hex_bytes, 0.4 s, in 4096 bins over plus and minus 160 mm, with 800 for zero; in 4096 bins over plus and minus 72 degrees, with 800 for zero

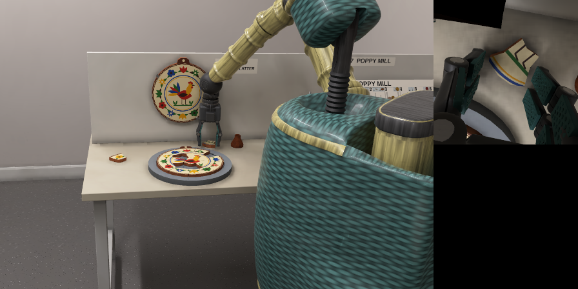R -4 681 1785, 0 100 0, 100 0 5, 59. Base. Camera 711, 1 36 93, 100 -4 0

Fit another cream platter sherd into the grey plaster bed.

7FE802819800800800A03800800800
